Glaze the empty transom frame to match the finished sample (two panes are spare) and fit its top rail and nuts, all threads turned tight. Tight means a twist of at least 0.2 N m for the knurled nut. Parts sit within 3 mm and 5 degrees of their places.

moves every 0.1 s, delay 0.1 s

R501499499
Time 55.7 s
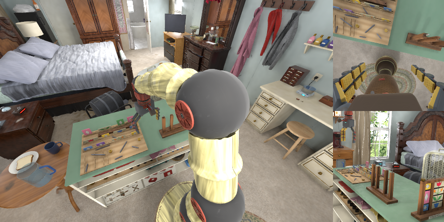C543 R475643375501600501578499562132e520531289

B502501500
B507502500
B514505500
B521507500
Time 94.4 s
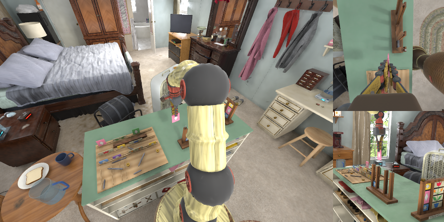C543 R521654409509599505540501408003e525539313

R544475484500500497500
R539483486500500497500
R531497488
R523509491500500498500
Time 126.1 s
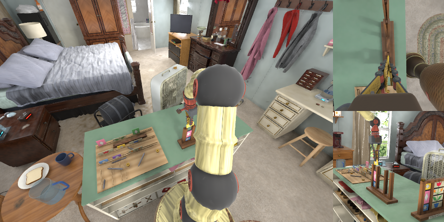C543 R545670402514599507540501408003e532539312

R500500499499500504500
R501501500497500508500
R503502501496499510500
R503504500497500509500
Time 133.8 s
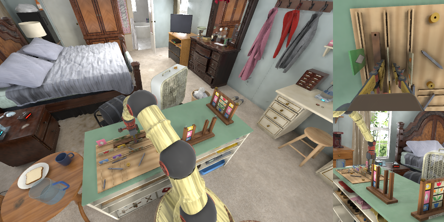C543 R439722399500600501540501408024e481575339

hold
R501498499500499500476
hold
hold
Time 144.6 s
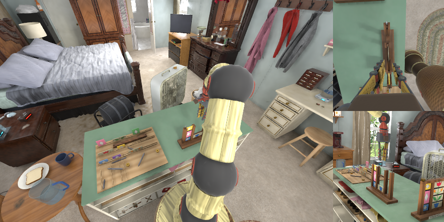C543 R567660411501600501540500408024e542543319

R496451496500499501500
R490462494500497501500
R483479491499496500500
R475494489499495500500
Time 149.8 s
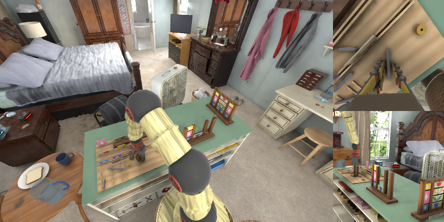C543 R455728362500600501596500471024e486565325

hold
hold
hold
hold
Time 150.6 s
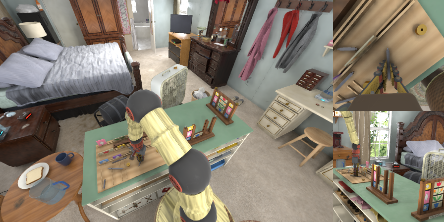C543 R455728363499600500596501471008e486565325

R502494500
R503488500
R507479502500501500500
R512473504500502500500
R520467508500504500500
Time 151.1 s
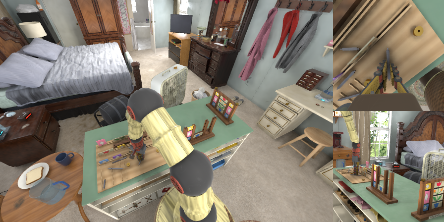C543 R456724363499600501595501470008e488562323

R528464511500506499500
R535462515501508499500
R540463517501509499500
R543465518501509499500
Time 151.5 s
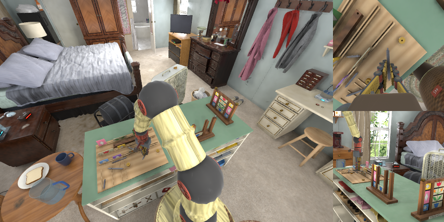C543 R467709368499600502593501462008e499552318

R544465518500509498500
R544465518500510498500
R544465519501510498500
R544465519501509498500
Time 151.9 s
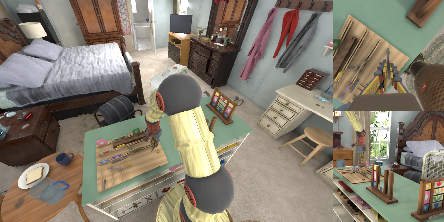C543 R484695375500600503587501450008e512544312

R543465518500509498500
R543464518500510498500
R543465519501510498500
R544466519501510498500
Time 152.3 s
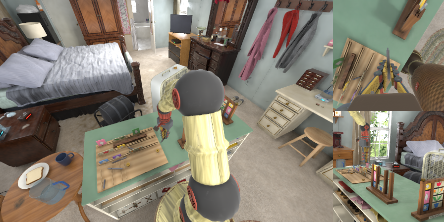C543 R503680383501600503579501439008e521539306

R545468519501510498500
R546472520501510499500
R547478520500510499500
R549485521500511498500
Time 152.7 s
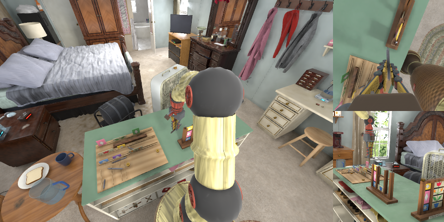C543 R521667391503600504569501428008e527537303

R551491522501511497500
R551497522501511498500
R551502522501512498500
R550508521501511498500
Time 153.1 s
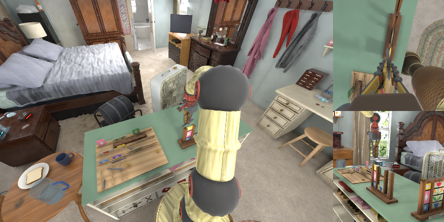C543 R542664401505600504557500418008e533538309

R546512519501510498500
R538515515501509498500
R529514511501507498500
R519511506501504498500
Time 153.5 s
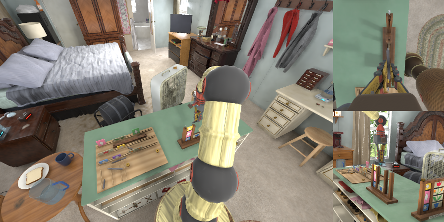C543 R561669409506600503544500410008e539543318

R510507503501502499500
R504503501
hold
hold
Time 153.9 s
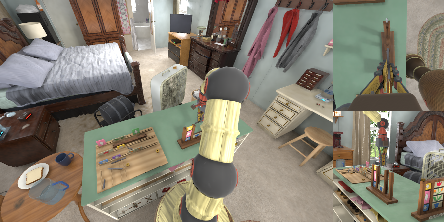C543 R567673411508600504540500408008e542546322

hold
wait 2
R499498497
hold
hold
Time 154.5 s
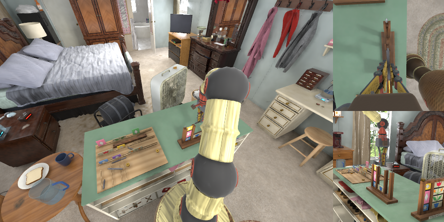C543 R567673411508600504540500408008e542546322

hold
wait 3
R500501499
R501503499500501500500
R501505499
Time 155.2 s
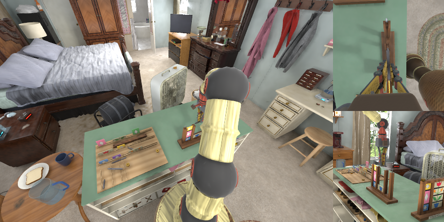C543 R567673411508600504540500408008e542546322

R500504499
R500505499
R500504498
R499502497
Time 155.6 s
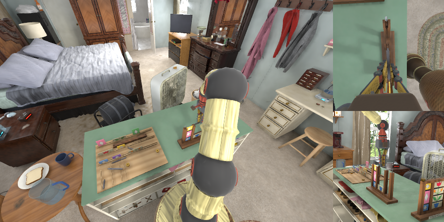C543 R567676411508600503539500408008e542547324

R498500497
R498500498499500502500
R499501499498500504500
R500503499498500505500
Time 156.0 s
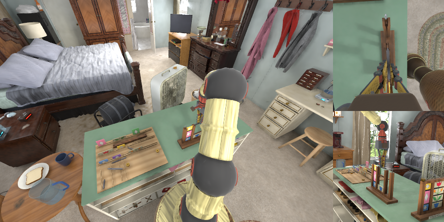C543 R567677411507600503539500408008e542547325

R501505499499500505500
R501509499
R501516499
R500527499
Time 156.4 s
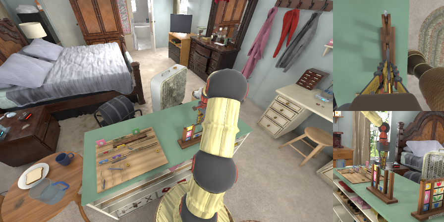C543 R567680411500600500539500408008e545549327

R500537499
R500543499
R500543499
R500537498
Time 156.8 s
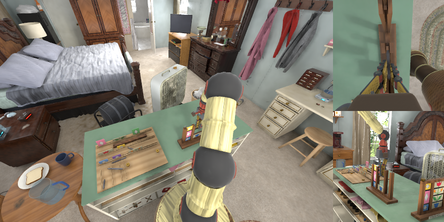C543 R567695411500600500540500408008e547556335

R500529498
R500521498
R500514499
R500506499
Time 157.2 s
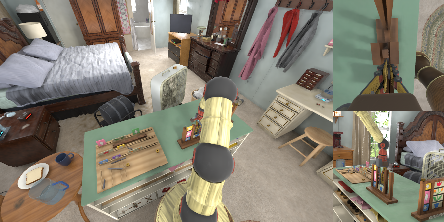C543 R567710411501600500540500408008e548563341

hold
hold
R500498498500500500516
hold
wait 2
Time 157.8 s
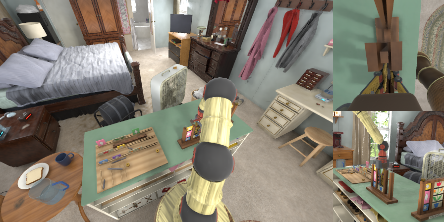C543 R567712411500600501540500408008e549564342

hold
R500499499
hold
hold
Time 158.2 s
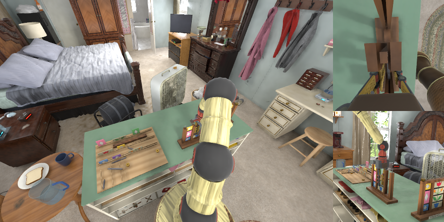C543 R567712411500600501540500408024e549564342

hold
hold
R500493498
R500486498
R500476499
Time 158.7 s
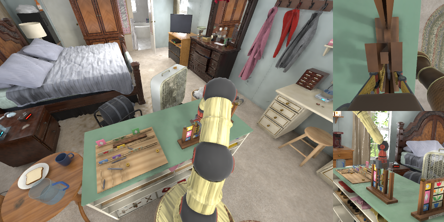C543 R567711411500600501540500408024e548564341

R500468499
R500457499
R499450498
R499444499
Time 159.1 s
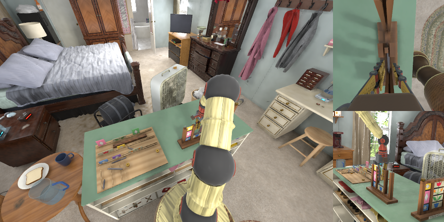C543 R567699411501600501540501408024e547557335

R500442499
R500442499499500500500
R500443499
R500443499
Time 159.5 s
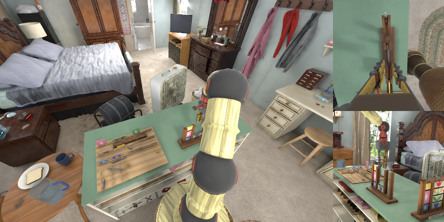C543 R567675411501600501540501408024e544547325

R499443499
R496447499
R492454498
R484468498
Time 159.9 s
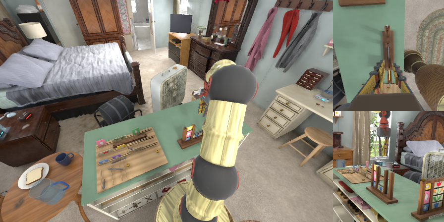C543 R566652411501600501539500408024e541541316

R475482498
R464498498
R457509497
R452517496
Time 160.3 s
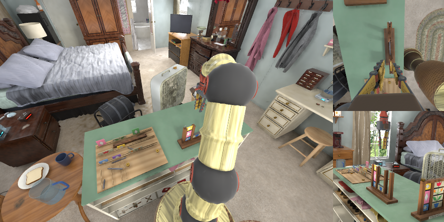C543 R556644411501600501539500408024e537539313

R451520497
R450522496
R450522497
R449521497
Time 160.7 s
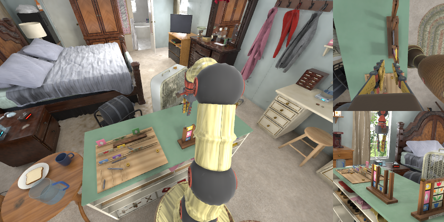C543 R536653410502600500539499408024e531540314

R449521497
R449522497
R450522497
R450522497
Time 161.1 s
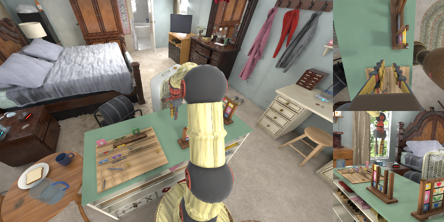C543 R514663410502600500540500408024e524542318

R450521497
R449522497
R449522497
R449522497
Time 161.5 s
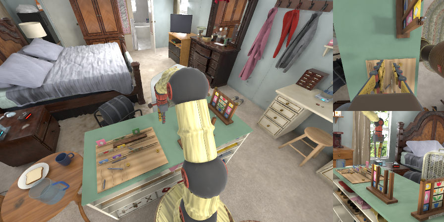C543 R493673409502600500540500408024e516546323

R450521498
R450522497
R450522498
R449522498
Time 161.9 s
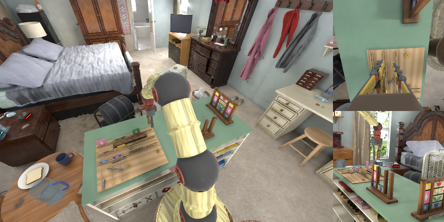C543 R471683408501600500540500408024e505552328

R449522498
R450522498
R450522498501499501500
R450521498
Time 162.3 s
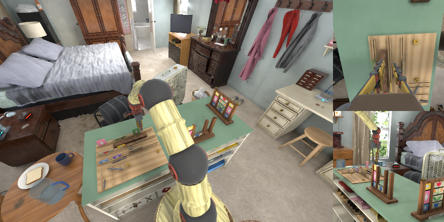C543 R450693408501600500540500408024e493561333

R450522498
R451522499
R451523499500500502500
R452523499
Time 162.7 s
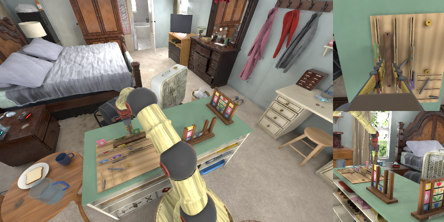C543 R429703407502600501540500408024e480572337

R455522499
R461518500
R469514500
R480510500
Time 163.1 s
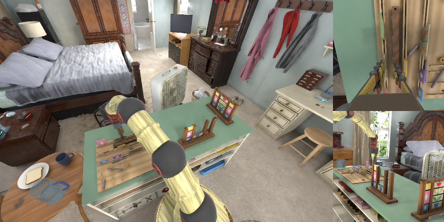C543 R409712406501600500540500408024e469585340

R489505500
R496501500
hold
hold
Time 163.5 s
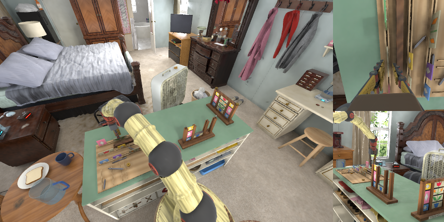C543 R403716406500600501540500408024e465590340

hold
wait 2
R503498501
hold
hold
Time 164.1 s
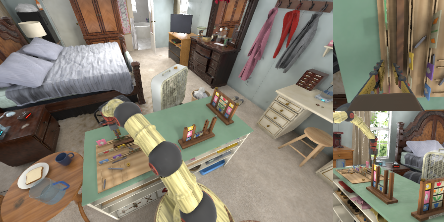C543 R403716407500600501540501408024e465590340

hold
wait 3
R502505501
R502511501501500500500
R502515500
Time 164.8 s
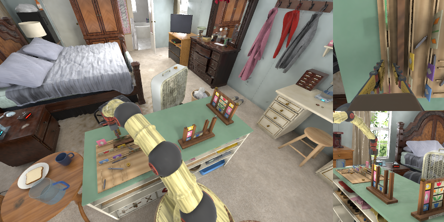C543 R403718407500600501540501408024e465590341

R501513500
R501508500
hold
hold
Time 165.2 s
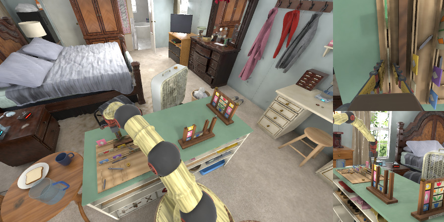C543 R403723407500600501540501408024e464594342

R502497499500500500476
R502498499
hold
hold
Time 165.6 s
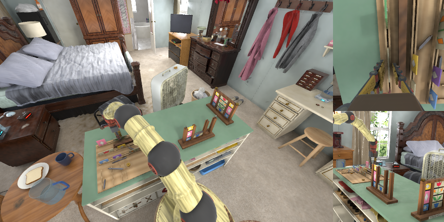C543 R403723407500600501540501408023e464594342

hold
hold
hold
hold
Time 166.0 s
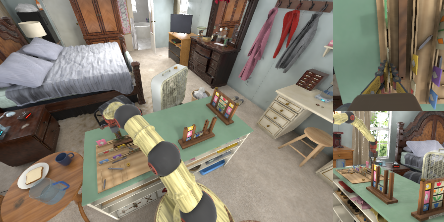C543 R403723407500600501540501408003e464594342

hold
hold
R501493500
R502486499
R503476499
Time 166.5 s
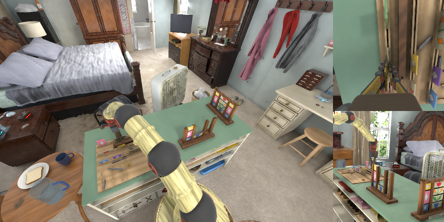C543 R403722407500600501540501408003e464594342

R506469499
R512463500
R521462500
R533466501
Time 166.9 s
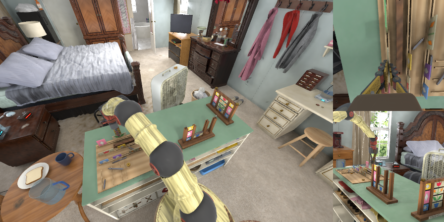C543 R405711407500600502540502409003e467585339

R543471501
R550477501499500499500
R554480501500500498500
R556482501
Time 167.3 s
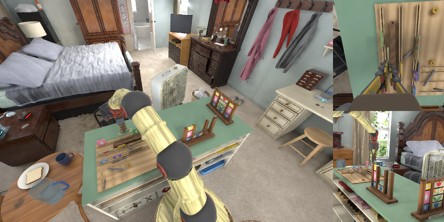C543 R421699407500600502540502409003e478572336

R557482501500500498500
R557483501
R557482501500500498500
R557483501
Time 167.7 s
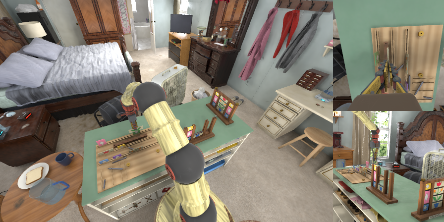C543 R445691408501600502540502408003e491561333

R557482501
R556482501500500498500
R556482501
R556483501
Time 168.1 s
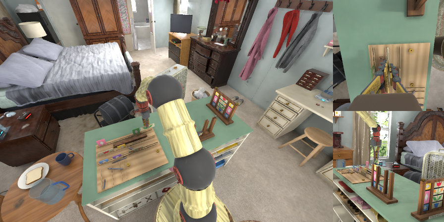C543 R468684409502600503540502409003e503554328

R556482501
R556482501500500498500
R556482500
R556482500500500498500
